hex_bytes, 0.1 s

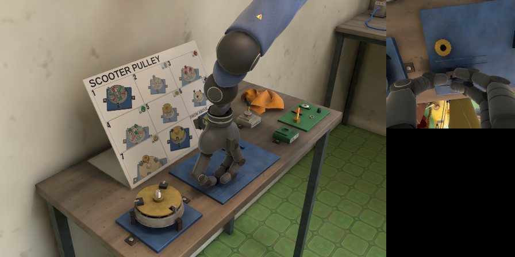R 65 621 776, 0 100 0, 79 -1 61, 8, tips 0 -17 158, 15 16 160, -15 10 159. Base. Camera 642, 0 51 86, 100 -1 0

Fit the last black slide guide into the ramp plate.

8008007CD800800800FFF800800800800800800800800800800800800
